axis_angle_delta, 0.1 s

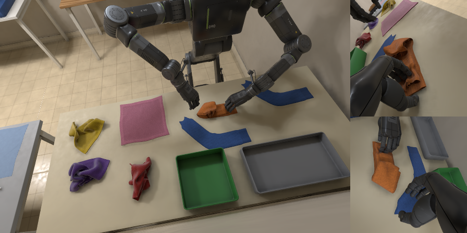R 396 -231 136, -8 -10 -99, 66 74 -12, 41, tips 15 19 124, 21 75 125, 4 75 125, -13 75 122, -28 78 109. L 403 24 17, 1 -7 -100, -2 100 -7, 45, tips 15 -17 124, 21 -78 126, 4 -77 126, -13 -77 121, -27 -79 109. Base. Camera 920 -312 910, -50 -1 -87, 15 98 -10

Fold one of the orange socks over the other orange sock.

right position: 0.0 0.0 0.0; thumb: 0.0 0.0 0.0; index: 0.0 0.0 0.0; middle: 0.0 0.0 0.0; ring: 0.0 -0.1 0.0; little: 0.0 0.0 0.0
left position: -0.1 0.0 -0.5; rotation: 0.79 0.61 -0.07 0.4; gripper: 4.4; thumb: 0.0 -0.1 0.0; index: 0.0 0.2 -0.1; middle: -0.1 0.0 0.0; ring: 0.0 0.0 0.0; little: 0.0 0.2 0.0
base: 0.0 0.0 0.0
